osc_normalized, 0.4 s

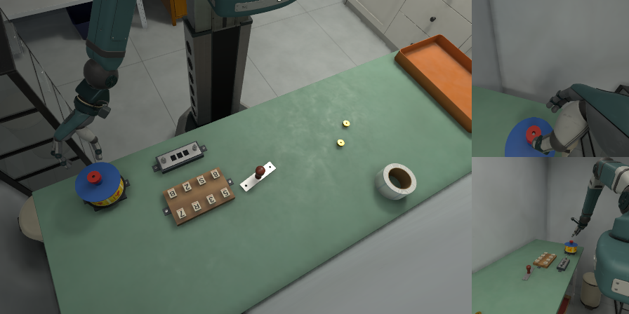R 395 -604 184, 49 -6 -87, -12 -99 0, 61, tips 15 9 124, 24 85 126, 7 85 125. Camera 857 -433 890, -39 26 -88, 42 90 8

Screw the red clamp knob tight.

[-0.075, 0.009, 0.179, -0.003, -0.002, -0.016, -0.27, 0.000, 0.000, 0.000, 0.000, 0.000, 0.000, 0.000, 0.000, 0.000]
